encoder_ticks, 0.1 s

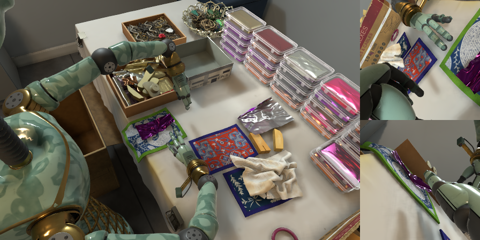R joints 86 31 62 79 6 -29 -113, 436 -1 738, 12 46 -88, 9 88 47, 24, tips 47 87 62, 22 118 84, 3 128 86. L joints 108 9 5 33 32 -73 -110, 525 141 822, 17 0 -99, 0 100 0, 26, tips 13 -13 104, 13 -66 105, 5 -36 62. Torso joints 546. Camera 192 -335 1476, 34 50 -79, 87 -50 6
3025,2405,2748,2947,2119,1713,757,24,47,87,62,22,118,84,3,128,86,3279,2146,2107,2426,2413,1216,802,26,13,-13,104,13,-66,105,5,-36,62,546

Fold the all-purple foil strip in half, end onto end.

3039,2413,2737,2967,2113,1719,763,24,46,88,62,22,120,81,3,128,86,3294,2148,2106,2461,2412,1226,797,25,13,-14,104,13,-65,105,5,-36,62,546
